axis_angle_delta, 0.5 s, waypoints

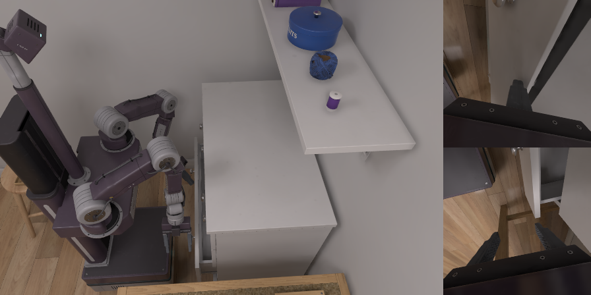R 306 -204 577, 0 -44 -90, 100 0 0, 80. L 349 198 467, 60 -47 -65, 74 0 68, 0. Camera 454 -729 1842, 4 64 -76, 100 -6 0

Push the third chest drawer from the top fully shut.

right position: 0.0 0.0 0.0
left position: 6.2 0.2 0.1; rotation: 0.13 -0.98 0.16 10.8
